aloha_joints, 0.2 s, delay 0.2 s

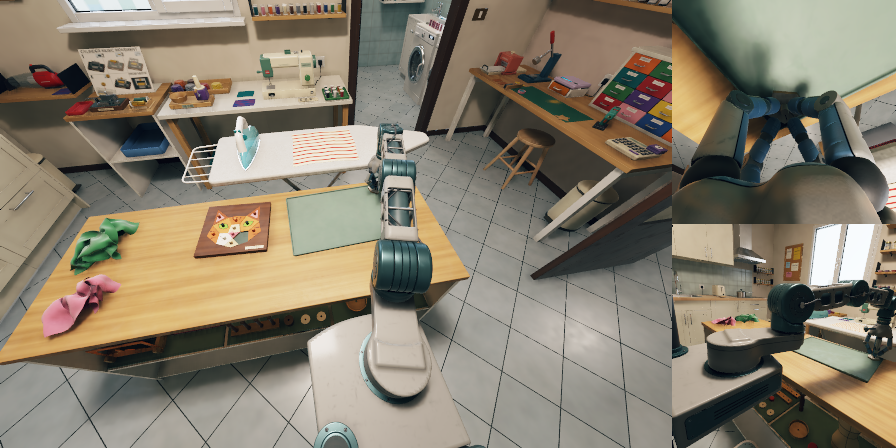R joints 16 2 73 30 -3 74 -28, 755 -211 47, 5 0 -100, 97 23 5, 22, tips 0 -21 157, 20 0 157, 0 20 157, -20 0 157. Torso joints 566. Base. Camera 14 147 752, 61 -13 -78, -21 -98 0
[0.280, 0.034, 1.279, 0.522, -0.056, 1.294, -0.491, 0.14, 0.000, -0.021, 0.157, 0.020, 0.000, 0.157, 0.000, 0.020, 0.157, -0.020, 0.000, 0.157, 0.566, 0.000, 0.000, 0.000]

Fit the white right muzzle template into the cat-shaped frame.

[0.281, 0.033, 1.305, 0.519, -0.056, 1.266, -0.490, 0.14, 0.000, -0.021, 0.157, 0.020, 0.000, 0.157, 0.000, 0.020, 0.157, -0.020, 0.000, 0.157, 0.566, 0.000, 0.000, 0.000]
